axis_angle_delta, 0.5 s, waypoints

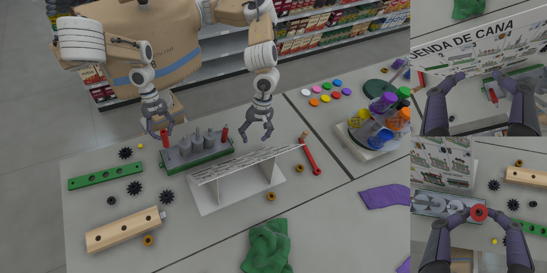R 327 -131 240, 48 -4 -88, -7 -100 1, 22, tips 0 -19 146, 0 19 146. L 545 132 276, 24 -11 -97, -43 -90 0, 51, tips 0 34 146, 0 -34 147. Base. Camera 783 -275 944, -43 33 -84, 56 83 3

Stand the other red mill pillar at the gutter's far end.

right position: 0.0 0.0 -6.7; rotation: 0.84 0.54 0.00 0.5; gripper: 0.7; thumb: 0.0 0.8 -0.3; index: 0.0 -1.2 -0.4
left position: 0.0 0.0 0.0; gripper: 5.1; index: 0.0 -0.1 0.0
base: 0.0 0.0 0.0
